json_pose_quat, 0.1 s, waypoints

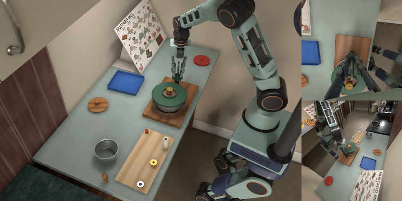R 475 -108 153, 0 0 -100, -87 -49 0, 23. Base. Camera 12 888 1070, 37 -59 -72, -85 -53 0
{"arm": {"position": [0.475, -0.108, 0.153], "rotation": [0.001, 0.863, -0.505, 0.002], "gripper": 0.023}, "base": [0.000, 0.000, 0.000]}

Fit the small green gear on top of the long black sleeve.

{"arm": {"position": [0.475, -0.108, 0.140], "rotation": [0.000, 0.864, -0.504, 0.004], "gripper": 0.000}, "base": [0.000, -0.001, 0.000]}
